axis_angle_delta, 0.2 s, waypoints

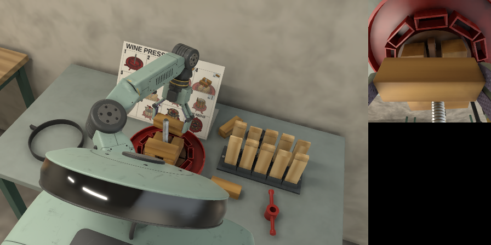R 715 146 176, -38 5 -92, -12 -99 0, 109. Base. Camera -93 -124 1068, 67 18 -72, 32 -95 6

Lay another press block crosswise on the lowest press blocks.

position: -1.4 -0.5 -0.2; rotation: -0.07 -0.08 0.99 4.5; gripper: 10.0
base: 0.0 0.0 0.0
